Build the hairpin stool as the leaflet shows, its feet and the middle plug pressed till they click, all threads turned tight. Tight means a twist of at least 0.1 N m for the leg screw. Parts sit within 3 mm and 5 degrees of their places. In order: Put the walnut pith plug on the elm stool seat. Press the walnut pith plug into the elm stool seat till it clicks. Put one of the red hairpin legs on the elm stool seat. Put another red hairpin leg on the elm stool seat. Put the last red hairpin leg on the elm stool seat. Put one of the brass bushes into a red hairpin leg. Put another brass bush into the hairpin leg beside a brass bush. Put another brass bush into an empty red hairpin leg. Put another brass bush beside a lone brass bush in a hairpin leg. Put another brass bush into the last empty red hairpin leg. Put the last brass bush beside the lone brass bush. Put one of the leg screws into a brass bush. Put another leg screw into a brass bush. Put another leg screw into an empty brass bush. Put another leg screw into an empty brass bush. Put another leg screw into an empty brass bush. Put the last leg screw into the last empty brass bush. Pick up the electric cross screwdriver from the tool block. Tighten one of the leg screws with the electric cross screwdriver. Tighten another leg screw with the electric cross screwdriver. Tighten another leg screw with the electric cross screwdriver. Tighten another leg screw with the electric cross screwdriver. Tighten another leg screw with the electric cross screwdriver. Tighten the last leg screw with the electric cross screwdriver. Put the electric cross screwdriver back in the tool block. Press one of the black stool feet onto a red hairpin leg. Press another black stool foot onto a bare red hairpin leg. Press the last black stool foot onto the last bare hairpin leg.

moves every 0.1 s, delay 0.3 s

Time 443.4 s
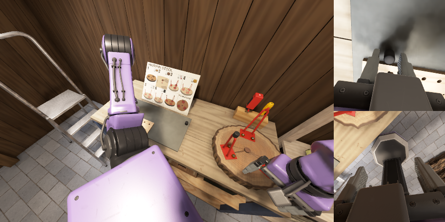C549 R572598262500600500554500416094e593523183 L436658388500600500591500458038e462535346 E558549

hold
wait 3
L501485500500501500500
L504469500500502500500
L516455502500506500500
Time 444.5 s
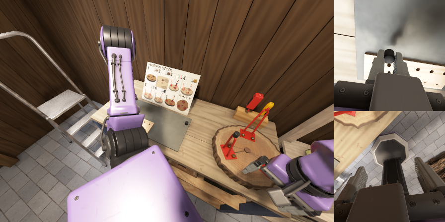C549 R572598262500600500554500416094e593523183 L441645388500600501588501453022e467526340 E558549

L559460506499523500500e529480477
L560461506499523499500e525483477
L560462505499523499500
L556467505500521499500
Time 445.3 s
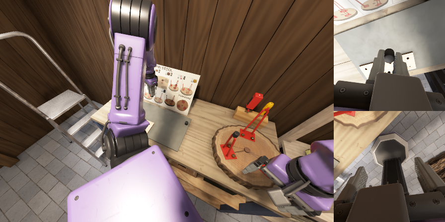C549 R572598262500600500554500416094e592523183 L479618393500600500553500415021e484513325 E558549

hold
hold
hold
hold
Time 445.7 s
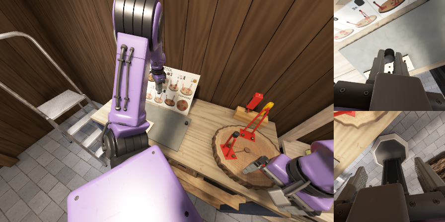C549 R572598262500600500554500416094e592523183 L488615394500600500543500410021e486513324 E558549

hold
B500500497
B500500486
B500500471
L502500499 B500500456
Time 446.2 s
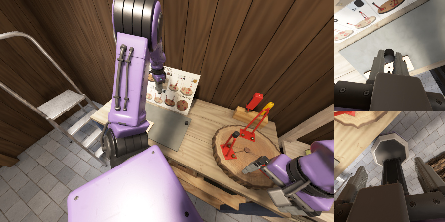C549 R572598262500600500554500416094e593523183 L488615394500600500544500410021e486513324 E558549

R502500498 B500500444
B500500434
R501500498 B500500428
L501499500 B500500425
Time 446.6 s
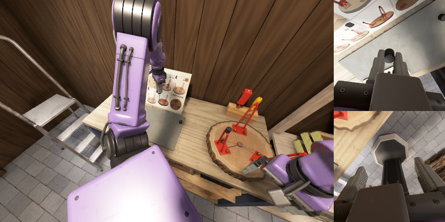C549 R572598262500600500554500416094e594523185 L488615393500600500544500410021e484513323 E558549

B500500426
L500500500500501500500 B500500431
B500500438
L499500500 B500500448
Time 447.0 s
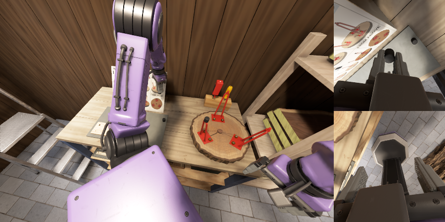C549 R572598261500600500554500416094e593524182 L488615394500600500544500410021e486513324 E558549

B500500461
L498500500 B500500476
R499500501
R499500502 L497500500500499500500
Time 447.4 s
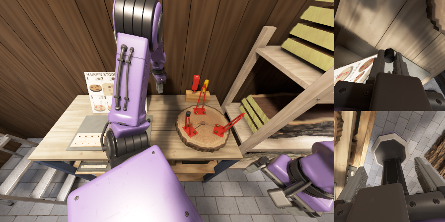C549 R572598262500600500554500416094e592524182 L488615394500600500543500410021e486513324 E558549

hold
hold
hold
R500500499
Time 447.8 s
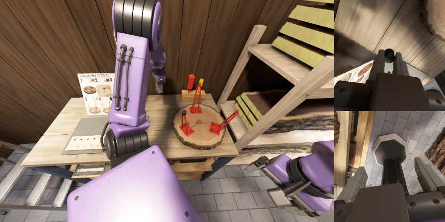C549 R572598262500600500554500416094e593524182 L488615394500600500543500410021e486513324 E558549

hold
hold
hold
hold
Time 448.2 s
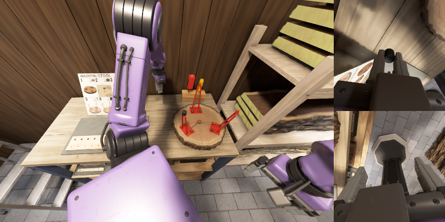C549 R572598262500600500554500416094e593524183 L488615394500600500544500410021e486513324 E558549

hold
L513488501500504500500
L528476502500508500500
L546465503500514500500
L559462504500517500500
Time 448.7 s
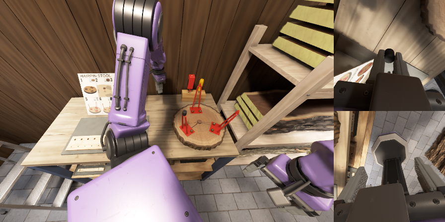C549 R572598262500600500554500416094e593523183 L488615394500600500544500410021e486513324 E558549

L567462505500520500500
L570465505499521500500
L571468505499521499500
L571470505500521499500e523514508
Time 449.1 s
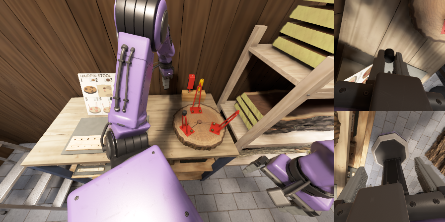C549 R572598262500600500554500416094e593523183 L501604395500600500530501405021e489512321 E558549

L571474505500521499500e526519512
L570479505500521499500e528525515
L563487504500519499500
L552496504500516499500
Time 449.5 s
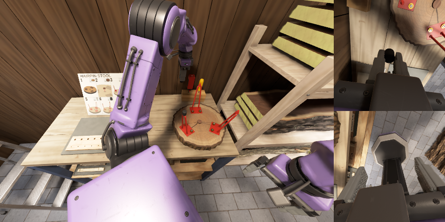C549 R572598262500600500554500416094e593523183 L529591397499600500502500400021e499517323 E558549

L534507503500511499500
L519514502
L507513501
hold
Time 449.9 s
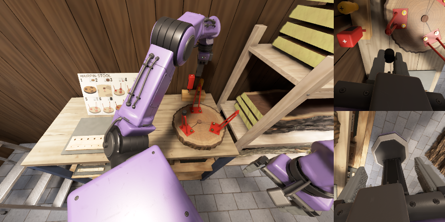C549 R572598262500600500554500416094e592523183 L550587399500600500480500402021e506526329 E558549

hold
hold
hold
L500510500
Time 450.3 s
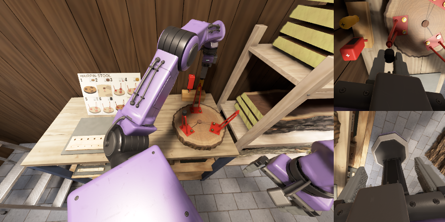C549 R572598262500600500554500416094e593523183 L554591399500600500477500403021e508528329 E558549

L500520500
L500524500
L501519500
L501513500
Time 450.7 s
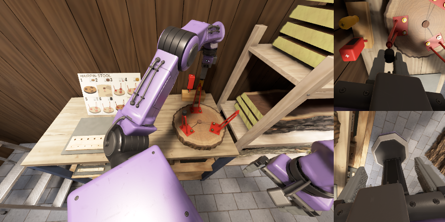C549 R572598262500600500554500416094e593523183 L554594399500600500477500403021e508528330 E558549

L500509500
L499507500
L500507500500501500500
hold
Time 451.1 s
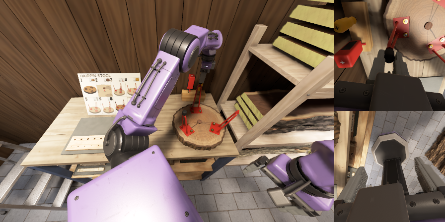C549 R572598262500600500554500416094e593523183 L554599399500600500477500403021e509529330 E558549

hold
hold
L501504500
L501507500
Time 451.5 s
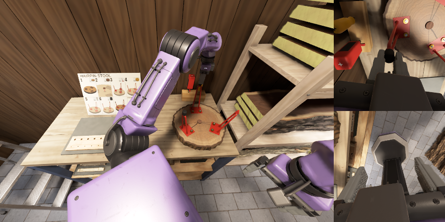C549 R572598262500600500554500416094e593523183 L554601399500600499476499403021e509529330 E558549

L501510500
L501509500
L501511500
L501513500
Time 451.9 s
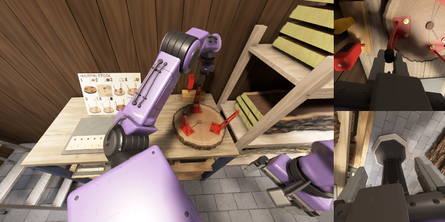C549 R572598262500600500554500416094e593523183 L554602400500600500476500403021e510530331 E558549

L501515500
L501517500
L501518500
L501519500
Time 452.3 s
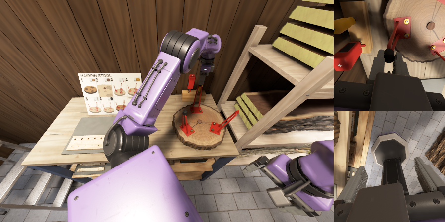C549 R572598262500600500554500416094e593524184 L554603400501600501476501403021e510530331 E558549

L501520500
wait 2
L501511500
L501503500498499501518
L502501500
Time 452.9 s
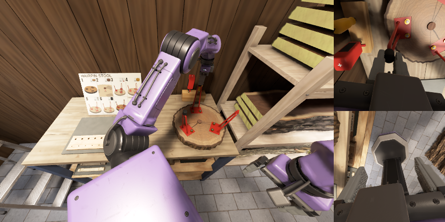C549 R572598262500600500554500416094e593524184 L554603401501600502476502403021e510530332 E558549

hold
L500496499
L498496498
L499492499
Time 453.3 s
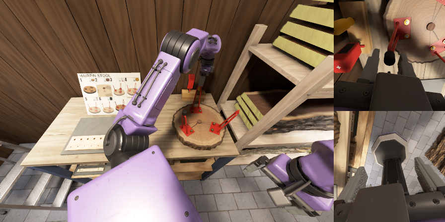C549 R572598262500600500554500416094e592523182 L554603399500600500477500403039e509530330 E558549

L499489501
L500490501
hold
hold
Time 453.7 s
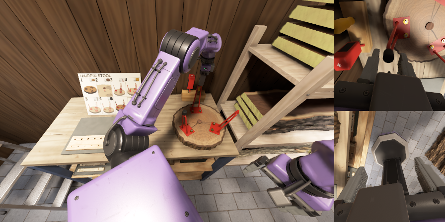C549 R572598262500600500554500416094e593523183 L554601399500600500477500403039e509530331 E558549

hold
L500500500500500500462
hold
hold
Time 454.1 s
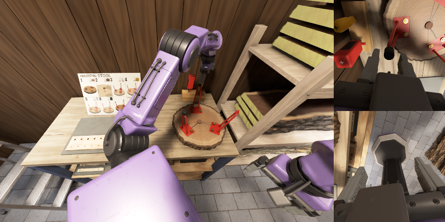C549 R572598262500600500554500416094e593523183 L554599399500600500477500403039e509529330 E558549

hold
hold
L500502499
L500504500
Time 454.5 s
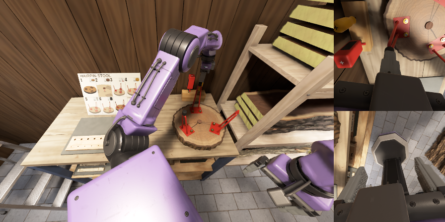C549 R572598262500600500554500416094e593523183 L554599399500600500477500403000e509529330 E558549

L500505500
L500504500
hold
hold
L500504500
